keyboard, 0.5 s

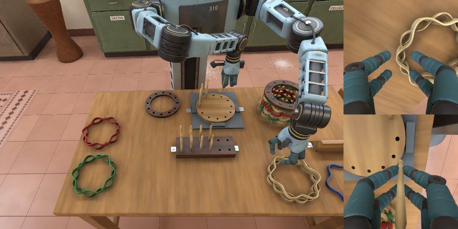R 233 647 730, 1 100 0, 1 0 100, 3, tips 19 -10 131, 19 10 131, -19 6 130, -19 -6 130. L 364 665 361, 0 100 0, 50 0 -87, 31, tips 19 24 131, 19 -23 131, -19 -23 131, -19 23 131. Base. Camera 742, -4 76 65, 100 5 0

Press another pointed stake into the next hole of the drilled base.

R> a25 f5 s3 x3
